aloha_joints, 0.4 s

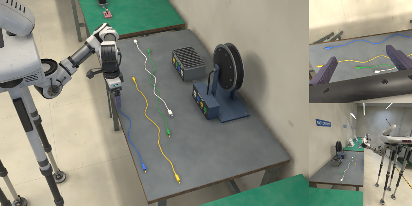R joints -18 113 59 113 56 107 73, 489 -262 269, 0 0 -100, 0 100 0, 110. Torso joints 532. Base. Camera 252 -1307 1222, 27 67 -69, 92 -38 -1
[-0.311, 1.968, 1.029, 1.969, 0.970, 1.864, 1.281, 1.00, 0.532, 0.000, 0.000, 0.000]

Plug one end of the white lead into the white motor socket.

[-0.308, 1.968, 1.032, 1.967, 0.971, 1.863, 1.281, 1.00, 0.532, 0.003, 0.056, 0.000]
